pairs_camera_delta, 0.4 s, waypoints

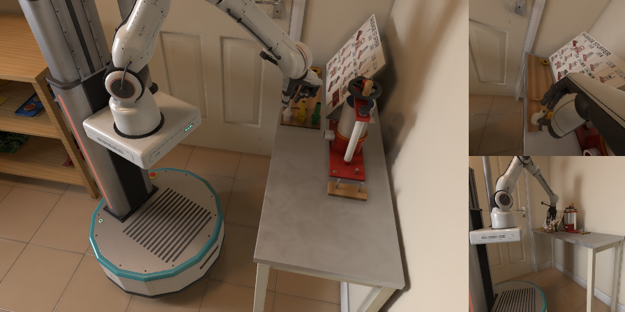R 213 -212 1255, -13 61 78, 64 -55 54, 34, tips 21 39 177, 34 94 178, 9 94 178, -14 57 94, -30 56 85. Base. Camera 1594, -1 -70 -71

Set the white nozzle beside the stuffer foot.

position x=+0 y=+3 z=+3 rotation rx=+0.3 ry=+0.5 rz=+0.0 grip=-4 thumb thumb_x=+0 thumb_y=+4 thumb_z=+0 index index_x=+0 index_y=-2 index_z=+0 middle middle_x=+0 middle_y=-3 middle_z=+0 ring ring_x=+0 ring_y=+0 ring_z=-1 little little_x=+0 little_y=+0 little_z=+0 | base forward=+0 left=+0 turn_left=-0.1
